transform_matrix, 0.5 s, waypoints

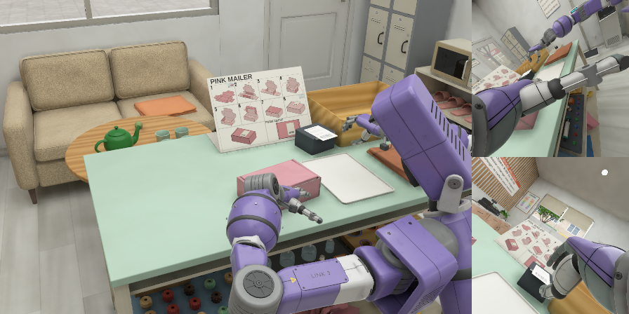R 691 -263 956, 67 8 -74, 73 13 67, 40, tips 15 17 124, 21 72 125, 4 73 125, -12 74 121. L 434 201 924, 8 -16 -98, -43 88 -17, 96, tips 122 -1 31, 26 -141 100, 4 -150 105, -17 -143 100. Base. Camera -353 847 1679, 75 -45 -48, -52 -85 -1
right matrix: -0.144 0.727 0.671 0.691 0.989 0.127 0.075 -0.263 -0.030 0.675 -0.738 0.956; gripper: 0.040; thumb: 0.015 0.017 0.124; index: 0.021 0.072 0.125; middle: 0.004 0.073 0.125; ring: -0.012 0.074 0.121
left matrix: -0.897 -0.435 0.077 0.434 -0.442 0.884 -0.155 0.201 0.000 -0.173 -0.985 0.924; gripper: 0.096; thumb: 0.122 -0.001 0.031; index: 0.026 -0.141 0.100; middle: 0.004 -0.150 0.105; ring: -0.017 -0.143 0.100
base: 0.000 0.000 0.000

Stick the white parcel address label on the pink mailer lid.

right matrix: -0.020 0.645 0.764 0.755 1.000 0.011 0.018 -0.271 0.003 0.764 -0.645 0.910; gripper: 0.038; thumb: 0.015 0.020 0.124; index: 0.021 0.073 0.125
left matrix: -0.897 -0.435 0.076 0.434 -0.441 0.884 -0.156 0.201 0.000 -0.173 -0.985 0.924; index: 0.026 -0.140 0.101
